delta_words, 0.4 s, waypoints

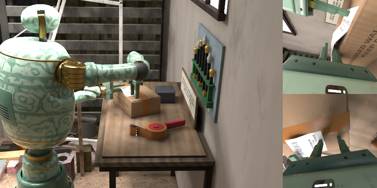R -22 764 1842, 0 100 2, 46 2 -89, 47. L -96 754 1940, 84 0 54, 0 100 -1, 14. Base. Camera 1693, 1 38 92, 100 -2 0

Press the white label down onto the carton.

R down 2 near 1 tipaway 0 close 1 L left 5 up 6 near 3 tipaway 0 open 1
